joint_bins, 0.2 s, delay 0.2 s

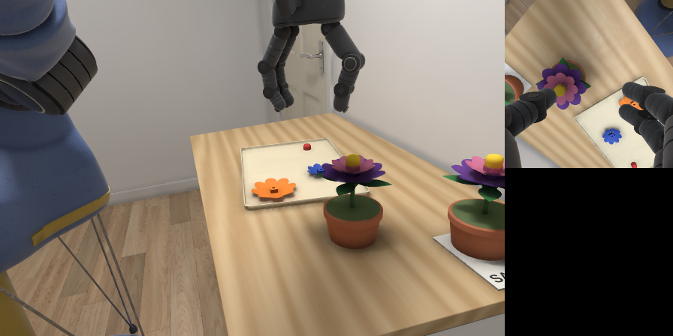R joints 36 137 -31 135 -72 35 22, 294 -624 271, -1 0 -100, -3 100 0, 79, tips 0 -52 177, 15 50 178, -15 50 178. Torso joints 558. Camera -220 -896 400, 72 57 -39, 58 -80 -11

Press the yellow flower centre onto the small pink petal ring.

done
